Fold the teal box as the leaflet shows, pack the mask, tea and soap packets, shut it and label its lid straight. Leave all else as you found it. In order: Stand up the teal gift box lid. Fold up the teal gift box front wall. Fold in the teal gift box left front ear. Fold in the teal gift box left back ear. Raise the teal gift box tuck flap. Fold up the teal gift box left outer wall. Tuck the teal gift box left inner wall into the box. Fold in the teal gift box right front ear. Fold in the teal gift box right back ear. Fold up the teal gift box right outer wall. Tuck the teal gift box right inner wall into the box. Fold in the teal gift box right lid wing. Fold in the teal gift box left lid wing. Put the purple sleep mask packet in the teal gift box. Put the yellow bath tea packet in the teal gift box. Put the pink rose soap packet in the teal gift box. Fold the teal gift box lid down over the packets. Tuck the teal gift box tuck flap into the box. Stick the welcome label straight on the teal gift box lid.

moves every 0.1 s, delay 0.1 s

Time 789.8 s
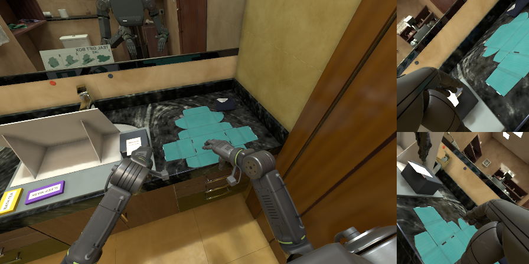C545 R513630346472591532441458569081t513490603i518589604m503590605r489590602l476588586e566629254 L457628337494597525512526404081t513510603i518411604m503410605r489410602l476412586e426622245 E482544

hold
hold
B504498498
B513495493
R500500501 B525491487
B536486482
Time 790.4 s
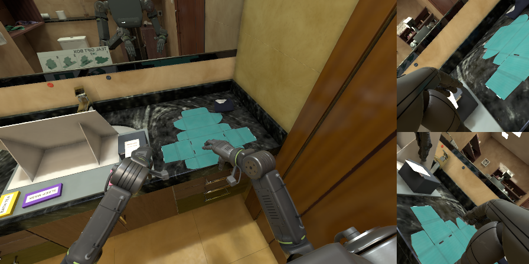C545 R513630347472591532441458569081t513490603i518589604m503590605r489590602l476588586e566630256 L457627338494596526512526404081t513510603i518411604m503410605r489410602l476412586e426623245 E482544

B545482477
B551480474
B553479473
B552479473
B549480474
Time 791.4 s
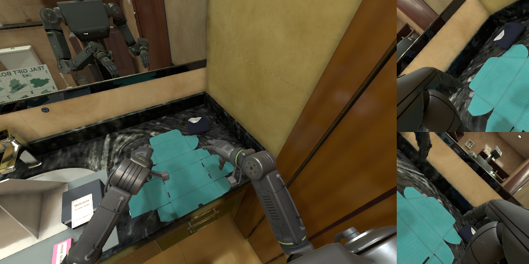C546 R513630345472591531441458569081t513490603i518589604m503590605r489590602l476588586e566629252 L457628336493597525512525404081t513510603i518411604m503410605r489410602l476412586e426622242 E482544

hold
hold
hold
L500501502
hold
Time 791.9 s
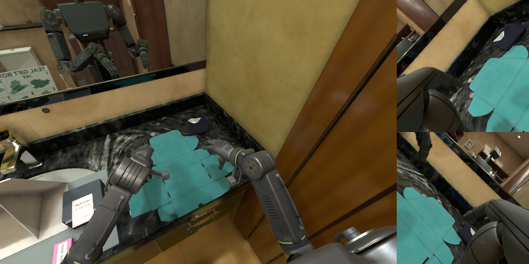C545 R513630346472591532441458569081t513490603i518589604m503590605r489590602l476588586e566629255 L457627338494597525512526404081t513510603i518411604m503410605r489410602l476412586e426622246 E482544

hold
hold
hold
hold
hold
Lt506497501i500497499m500499500
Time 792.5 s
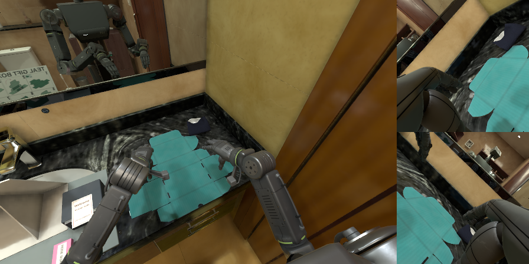C545 R513630346472591532441458569081t513490603i518589604m503590605r489590602l476588586e566629254 L457628337493597525512525404081t513510603i518411604m503410605r489410602l476412586e426622245 E482544

Lt531478501i501492497m500492499r500497499
Lt549452489i503479488m500478494r499490496l498496498
Lt543430472i504473481m500472489r497477487l494491493
Lt511424460i504477481m500474486r496474483l492488490
Lt490445468i502486486m500482486r497483488l492489490
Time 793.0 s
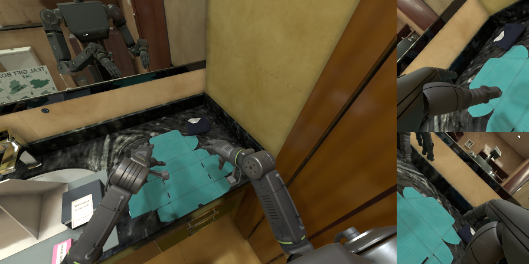C545 R513630346472591532441458569081t513490603i518589604m503590605r489590602l476588586e566629254 L457628337493597525512526404057t566457589i521388591m503386598r488394595l473408583e426622245 E482544

Lt483470482i501497497m500492493r499492493
Lt488490496i499501501m500499499r499496497
Lt495504505i494521516m500519512r500507506l499501500
Lt493518510i492549523m500564512r502541517l502520512
Lt485530509i494568518m501581487r505577500l509554507
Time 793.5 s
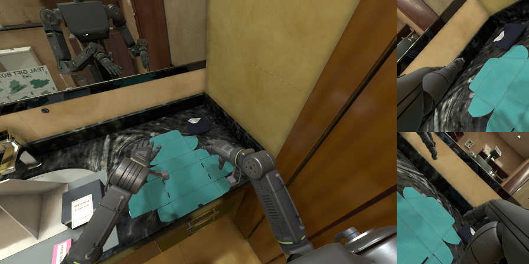C545 R513630346472591532441458569081t513490603i518589604m503590605r489590602l476588586e566629254 L457628337493597525512526404016t549417567i519392594m503385597r485385589l467400576e426622245 E482544

Lt475538501i498555506m502566464r506574467l513564482
Lt476532496i500532498r504545455l511547465
Lt483521494r502512468l507518468
Lt492508497i500504499m500502494l503502486
Lt496504498i500504499m500500495r500500497l501500495
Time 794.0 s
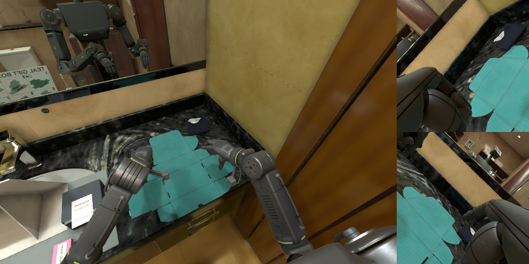C545 R513630346472591532441458569081t513490603i518589604m503590605r489590602l476588586e566629254 L457628337493597525512526404000t520460569i514456605m505463567r492466557l481468553e426622245 E482544

Rt506503501i500503499m500501500 Li500502500
Rt531522501i501508497m500508499r500503499 Li500502500
Rt549548489i503521488m500521494r499510496l498504498 Li500502500
Rt543570472i504527481m500528489r497524487l495508494
Rt511576460i504523481m500526486r496526483l492513488
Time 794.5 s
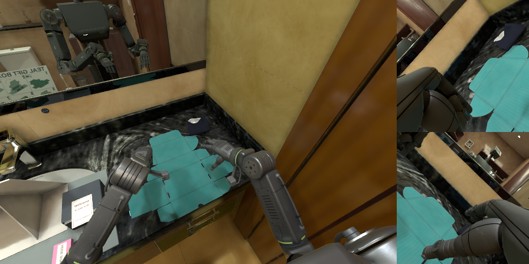C545 R513630346472591532441458569072t552518601i519602598m503604603r489596600l475589585e566629254 L457628337493597525512525404000t518462568i514459605m505463562r492466556l481468550e426622245 E482544

Rt490555468i502514486m500519486r497519486l492512488
Rt483530482i501503497m500508493r499507493l495507493
Rt488510496i499499501m500501499
Rt495496505i494479516m500477514r500490508l499499501
Rt493482510i492451523m500438513r502457517l501480510
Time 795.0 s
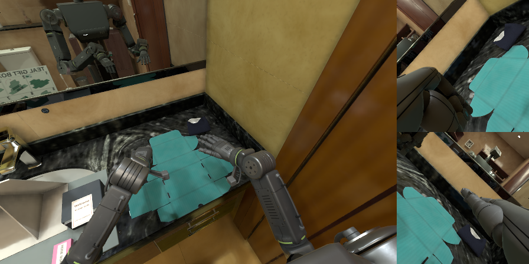C545 R513630346472591532441458569023t550585564i522617586m503625590r486618585l468599576e566629254 L457628337493597525512525404000t518463568i515461604m505463562r492466556l481468550e426622245 E482544

Rt485470509i494432518m501417483r505424497l509447505
Rt475462500i497445506m502437464r505428465l513437481
Rt476468495m502470465r503458456l510455464
Rt484479496m501494484r500489471l507483471
Rt492491498i500496499r501499491l503498488
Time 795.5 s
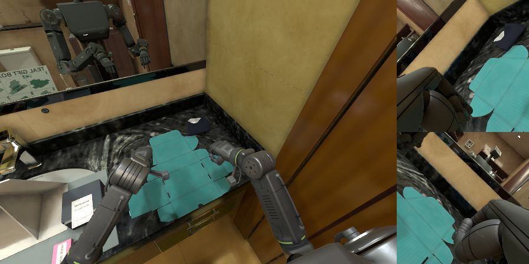C545 R513630346472591532441458569000t524544570i514546606m505538569r491534561l480533559e566629254 L457628337493597525512525404000t518463568i515461604m505463562r492466556l481468550e426622245 E482544

Rt496496499m500499495r500500497l501500495
Rt498498498i500498500 E507506
Ri500497499 E522518
Rm500500499 E535527
E533526
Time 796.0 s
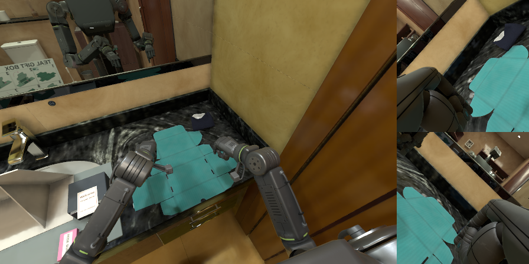C548 R519629346474591533444458572000t518538568i514541605m505536563r491534556l481532551e568629252 L462627340495597525507525404000t518463568i515461604m505463562r492466556l481468550e427622249 E484547

Ri500499500
Ri500498500
Ri500499500
hold
Ri500501500
hold
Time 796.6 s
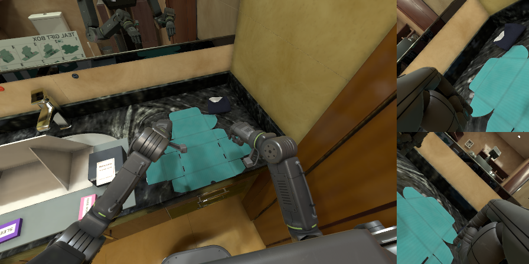C552 R530628344477591535451458576000t518537567i514540604m505536563r491534556l481532550e569627246 L473625344497597526498525403000t518463568i515461604m505463562r492466556l481468550e430620257 E490551

hold
R493508495502500501500 L496506510499502501500
R481521489505499503500i500501500e499500479 L490516527498505502500
R472534483508499505500e500499469 L484525542497507504500
R467539480509498505500i500501500 L481529550497508504500
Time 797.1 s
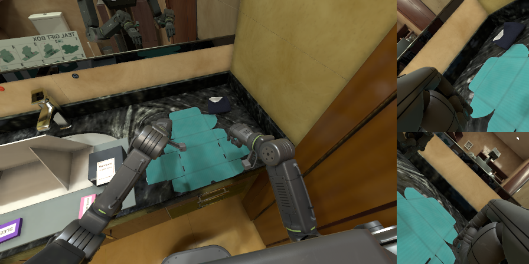C552 R527630343476590537452456576000t518537567i515538604m505536563r491534556l481532550e569627243 L472627347497597525495524403000t518463568i515461604m505463562r492466556l481468550e429619259 E490551

R470541481508499505500i500501500 L481530552497509504500
R476540484506499504500 L481530552497509504500
R484540489504499503500i499502501 L481530552497509505500
R492539494 L481530553497509505500
R497534497501500501500i500501501 L482529551497509505500
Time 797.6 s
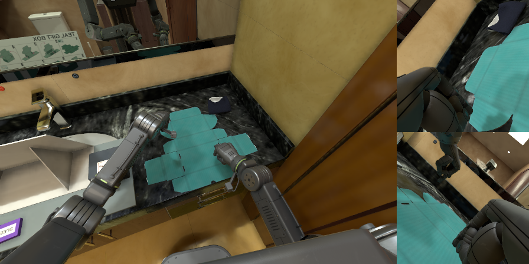C552 R516647337470584546453445569000t518537567i515538604m505536563r491534556l482532550e568627233 L464641369493598520482518403000t518463568i515461604m505463562r492466556l481468550e429611272 E490551

R499526499i500501500 L483527547497508504500
R500519498i500501500 L485522540498507503500
R498511496 L489513526499504502500
R497505493i499502501
R495504492i499503501 L498501503
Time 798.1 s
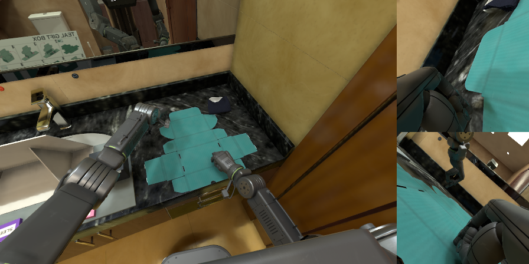C552 R515658336469583547454444569000t518537567i515540604m505536563r491534556l482532550e571626233 L457652388490598516470512405000t518463568i515461604m505463562r492466556l481468550e439595288 E490551

R493503492
R494505494i501496499
R496507496
Ri501494498
hold
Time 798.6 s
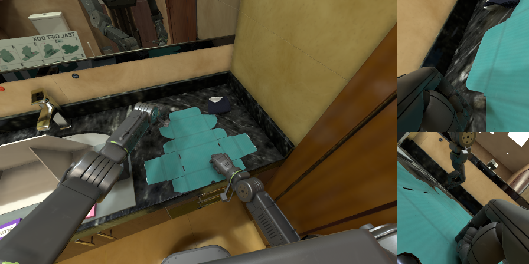C552 R514659334469582547454443569000t518537567i514546606m505536563r491534556l482532550e570626231 L457652389489598516470512406000t518463568i515461604m505463562r492466556l481468550e440593290 E490551

Ri502490497
Ri502488496
hold
Ri502487496
Ri502487496
R498505499i502486495 L498502499501500500500
R499501500i502488496 L494509496505500499500
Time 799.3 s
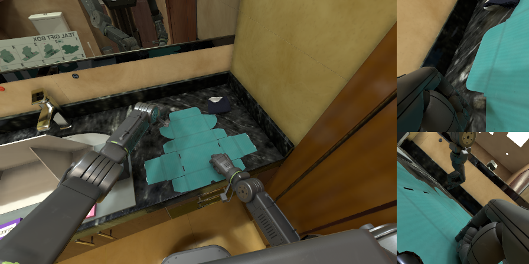C552 R514659334469582548455443568000t518537567i513546606m505536563r491534556l482532550e570626232 L457652389489598516470512406000t518463568i515461604m505463562r492466556l481468550e440593290 E490551

R500497501i502487496 L490516493508500498500
R501493501i502487495 L492517491507500498500
R502491501i502486495 L498513490505500498500
R502492501 L505507489
Ri500495498 L508503488
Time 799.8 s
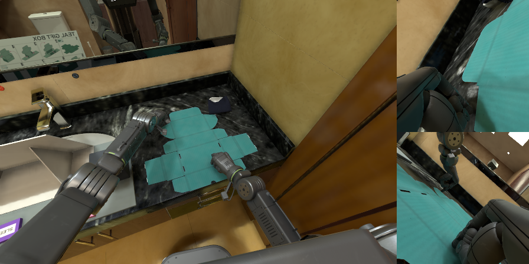C552 R514656334469583546454444569000t518537568i517534603m505536563r491534556l482532550e570626231 L455658387491597524470520407000t518463568i515461604m505463562r492466556l481468550e438599285 E490551

Ri497504501 L510501488
L509501489i500498501
Ri499505502 L506501492
Ri499505502
Ri499504501 Li500501500
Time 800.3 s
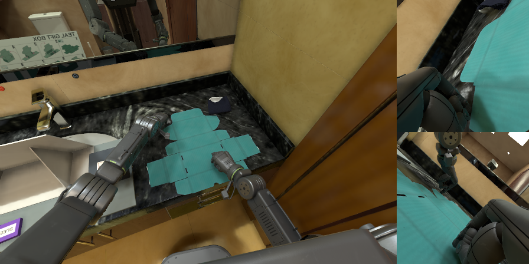C552 R514656335469583546454444569000t518537568i515538604m505536563r491534556l482532550e570626232 L458658383492597525470521407000t518463568i514458605m505463562r492466556l481468550e436604281 E490551

Ri500501500 L501501498
Li500502499
Ri500499500 Li500502499
Ri500498500
Ri500499500
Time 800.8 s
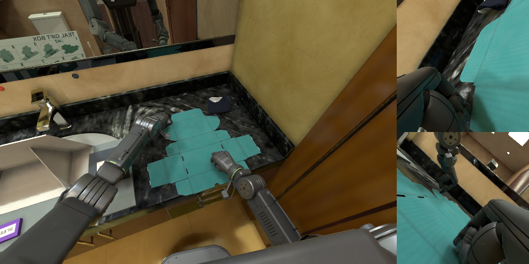C552 R514656335469583546454444569000t518537567i514540605m505536563r491534556l482532550e570626232 L459658383492597525470521407000t518463568i514460604m505463562r492466556l481468550e436604280 E490551

Ri500501500
R501500499 L500500500499500500500
R504504498i500501500 L502499506497500501500i500499500
R508508497500499500500 L504498511495500502500
R511511496i500501500 L508498513494500502500i500499500
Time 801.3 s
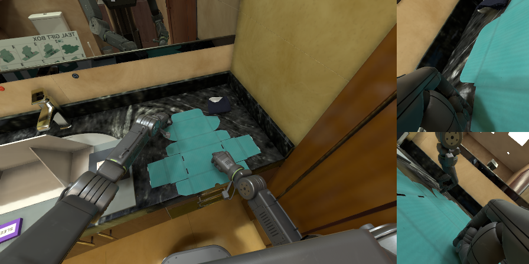C552 R515656335469583546454444569000t518537567i515538604m505536563r491534556l482532550e571626232 L459658384491597523470519407000t518463568i515462604m505463562r492466556l481468550e437603282 E490551

R512511497 L510498510494500502500
L510499504i499496501e514482514
R505507498i499500500 L508500498e503494505
L506501493499500501500
Ri500497499 L505502491i500499501
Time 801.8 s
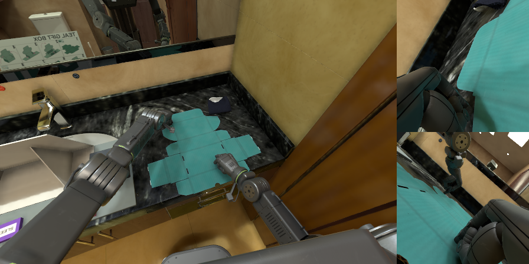C552 R518658334468582547454443568000t518537567i514543606m505536563r491534556l482532550e576624233 L462658387489598517470513406000t518463568i515461604m505463562r492466556l481468550e444595289 E490551

Li500499501
L503502495
hold
Ri501495499
Ri501495498
